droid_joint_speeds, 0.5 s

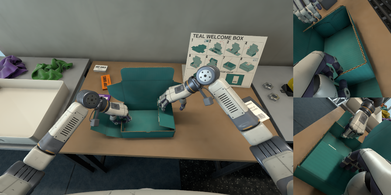R joints 33 31 -33 100 74 -87 -51, 485 -120 123, 0 0 -100, -2 100 0, 68, tips 15 4 125, 21 86 126, 4 89 125, -13 90 122, -28 92 108. L joints 18 29 -28 101 64 -78 -45, 454 119 41, -6 -3 -100, -23 97 -1, 0, tips 20 -39 106, 21 -54 107, 6 -45 63, -10 -43 56, -21 -41 50. Torso joints 741. Base. Head 0 52. Camera 123 0 666, 62 0 -79, 0 -100 0

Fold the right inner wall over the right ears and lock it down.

[-0.09, -0.08, -0.09, -0.15, -0.11, 0.16, -0.13, 0.48, 0.000, 0.035, -0.002, 0.000, -0.021, -0.001, 0.000, -0.013, -0.001, 0.000, -0.012, 0.000, 0.000, -0.011, 0.002, 0.00, 0.00, 0.00, 0.00, 0.00, 0.00, 0.00, 1.00, 0.000, 0.000, 0.000, 0.000, 0.000, 0.000, 0.000, 0.000, 0.000, 0.000, 0.000, 0.000, 0.000, 0.000, 0.000, 0.000, 0.000, 0.000, 0.000, 0.00, 0.00]
